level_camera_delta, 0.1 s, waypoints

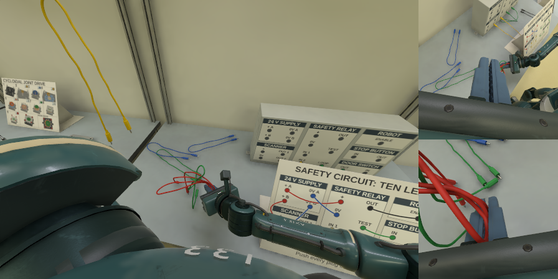R -3 493 313, -38 54 75, 89 1 45, 4. L -287 -34 363, 77 59 25, 30 0 -95, 2. Base. Head 37 40. Camera 586, 0 64 77, 100 0 0

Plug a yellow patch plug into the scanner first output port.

R500500499500500500497 L479489501501496498498 B501500500 E496500
